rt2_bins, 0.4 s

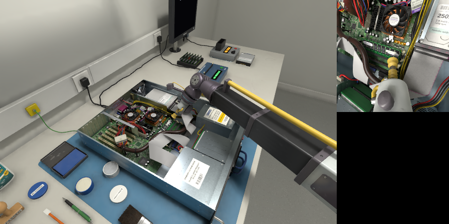R 780 322 48, -3 57 -82, 95 -25 -20, 40. Camera 238 483 591, 72 -18 -67, -25 -97 0

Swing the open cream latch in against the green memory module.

0 134 126 115 127 141 129 0
